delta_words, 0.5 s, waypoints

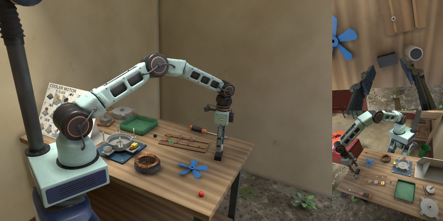R 259 662 1143, 0 100 0, 34 0 94, 67. Base. Camera 742, 0 39 92, 100 0 0

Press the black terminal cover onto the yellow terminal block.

R left 2 down 10 away 1 tipaway 0 B499500500
